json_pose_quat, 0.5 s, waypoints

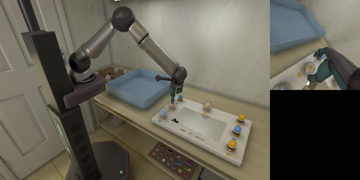R 394 -408 111, 0 0 -100, 88 48 0, 68, tips 15 5 124, 24 88 126, 6 88 125, -10 41 61, -21 39 55. Base. Camera -306 -753 606, 63 60 -49, 66 -75 -5
{"arm": {"position": [0.394, -0.408, 0.111], "rotation": [0.001, 0.512, 0.859, -0.001], "gripper": 0.068, "thumb": [0.015, 0.005, 0.124], "index": [0.024, 0.088, 0.126], "middle": [0.006, 0.088, 0.125], "ring": [-0.010, 0.041, 0.061], "little": [-0.021, 0.039, 0.055]}, "base": [0.000, 0.000, 0.000]}

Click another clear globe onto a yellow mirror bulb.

{"arm": {"position": [0.447, -0.222, 0.137], "rotation": [0.000, 0.516, 0.857, -0.001], "gripper": 0.067, "thumb": [0.015, 0.006, 0.124], "middle": [0.007, 0.088, 0.126], "ring": [-0.010, 0.040, 0.066], "little": [-0.022, 0.039, 0.060]}}
